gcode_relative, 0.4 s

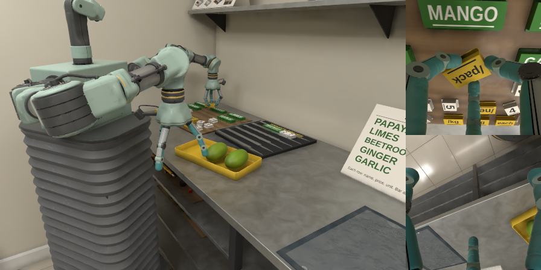R 439 -109 189, 0 0 -100, 0 100 0, 142, tips 0 -82 147, 71 41 147, -71 41 147. L 155 822 75, -1 0 -100, 100 5 -1, 36, tips 0 25 146, 24 -12 146, -23 -13 146. Base. Camera 818 -743 523, -39 85 -36, 91 42 0

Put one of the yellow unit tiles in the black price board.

T2 G91 G1 X30.8 Y-10.1 Z10.0 A0.0 B-0.3 C42.8 S21.7
